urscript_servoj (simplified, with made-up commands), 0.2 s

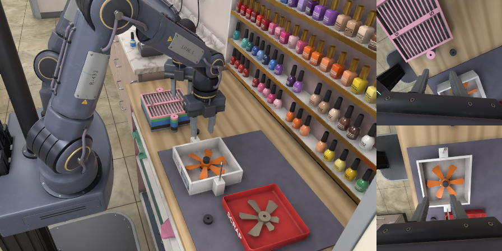R joints -33 30 -24 103 -10 54 -72, 443 -141 180, 0 0 -100, 100 -1 0, 43. L joints -17 34 8 98 -26 59 -82, 450 70 178, 0 -1 -100, 85 -53 0, 44. Torso joints 530. Base. Camera 141 -803 755, 29 74 -61, 94 -34 3
right: servoj([-0.5751, 0.5211, -0.4173, 1.7957, -0.1778, 0.9442, -1.2506])
right: rq_move(154)
left: servoj([-0.2939, 0.6005, 0.1418, 1.7118, -0.4620, 1.0287, -1.4303])
left: rq_move(154)
set_torso([0.530])
set_base([0.000, 0.000, 0.0000])

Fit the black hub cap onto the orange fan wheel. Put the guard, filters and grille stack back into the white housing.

right: servoj([-0.6589, 0.5871, -0.3749, 1.7588, -0.1551, 0.9526, -1.1340])
left: servoj([-0.2116, 0.5166, 0.0982, 1.7763, -0.4551, 1.0080, -1.4252])
set_base([0.000, 0.000, 0.0001])
